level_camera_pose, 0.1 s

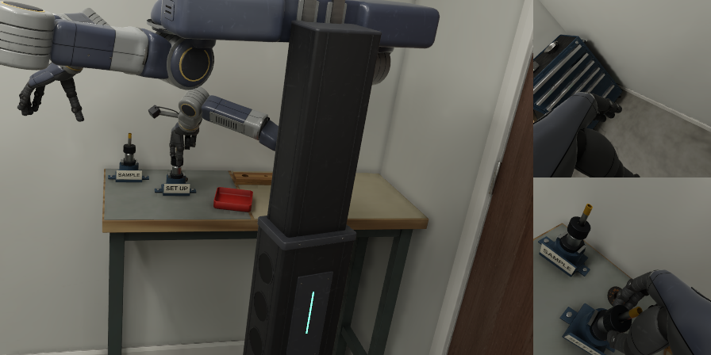R -196 600 1592, 0 100 0, -29 0 96, 27, tips 14 25 124, 25 68 125, 7 67 125, -10 42 56, -22 41 51. L -434 390 1254, 3 99 14, 97 0 -25, 96, tips 15 12 123, 21 -106 124, 4 -106 125, -13 -107 122, -28 -104 102. Base. Camera 704, 4 37 93, 99 -11 0
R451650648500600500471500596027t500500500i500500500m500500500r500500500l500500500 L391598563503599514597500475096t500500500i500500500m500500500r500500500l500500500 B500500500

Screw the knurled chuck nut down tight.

R451650648500600500517500599013t504533488i497484495m499484494r500501499l500501499 L391598564503599514597500475096
